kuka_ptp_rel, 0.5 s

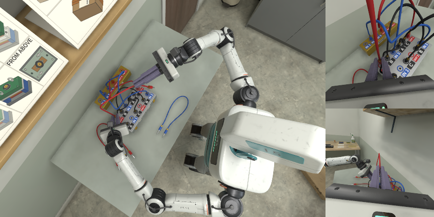R joints 94 61 -56 114 -91 51 17, 540 -136 407, 71 65 -27, 68 -74 0, 5. L joints 79 18 -64 64 -97 64 -17, 673 -11 128, 37 -58 -72, -84 -54 0, 13. Torso joints 324. Base. Camera 371 91 1085, 6 -22 -97, -97 -24 0

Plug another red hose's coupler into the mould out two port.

R: PTP_REL {A1 -0.01, A2 0.04, A3 0.05, A4 -0.12, A5 0.17, A6 0.05, A7 -0.18}
R: GRIP(0.3)
L: PTP_REL {A1 -1.07, A2 -0.08, A3 -0.34, A4 -0.29, A5 -0.28, A6 -1.06, A7 -0.58}
L: GRIP(0.0)
